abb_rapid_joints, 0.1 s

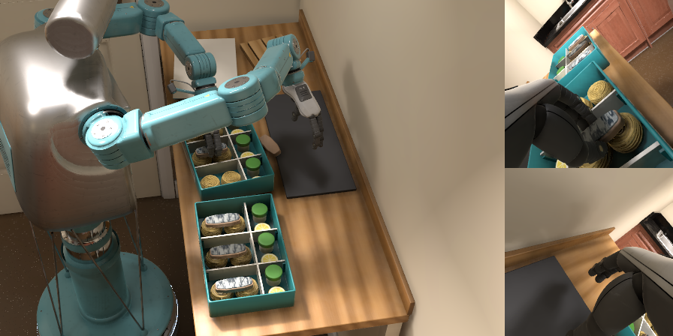R joints 117 21 -115 75 86 -104 135, 579 -241 142, 0 0 -100, 4 -100 0, 96, tips 15 -11 123, 21 104 125, 4 104 125. L joints 85 15 -89 105 84 -50 -11, 362 -107 57, -1 -9 -100, 15 99 -9, 26, tips 15 -27 124, 21 -68 125, 4 -68 126. Torso joints 274. Base. Camera -163 -1390 1386, 32 62 -71, 89 -45 0
T_ROB_R: MoveAbsJ [116.7,20.6,-115.4,74.6,86.0,-103.7,135.4], vmax, fine, tool0;
T_ROB_R: g_MoveTo 96.0;
T_ROB_R: Set_thumb [14.7,-10.9,123.3];
T_ROB_R: Set_index [21.1,104.3,124.5];
T_ROB_R: Set_middle [3.9,104.5,125.4];
T_ROB_L: MoveAbsJ [85.2,14.6,-88.6,104.8,83.9,-50.0,-11.1], vmax, fine, tool0;
T_ROB_L: g_MoveTo 26.2;
T_ROB_L: Set_thumb [15.1,-26.9,124.2];
T_ROB_L: Set_index [20.6,-67.7,125.2];
T_ROB_L: Set_middle [4.1,-68.5,125.6];
Set_torso [273.9];
Set_base [0.0,0.0,0.0];

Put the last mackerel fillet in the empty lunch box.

T_ROB_R: Set_thumb [14.7,-10.8,123.4];
T_ROB_R: Set_index [21.0,103.6,124.6];
T_ROB_R: Set_middle [3.9,105.2,125.2];
T_ROB_L: MoveAbsJ [84.9,14.6,-88.9,104.9,83.3,-49.8,-10.6], vmax, fine, tool0;
T_ROB_L: g_MoveTo 11.2;
T_ROB_L: Set_thumb [15.2,-35.8,122.1];
T_ROB_L: Set_index [21.1,-62.5,123.8];
T_ROB_L: Set_middle [4.3,-65.8,124.3];
Set_base [0.0,-0.1,0.0];
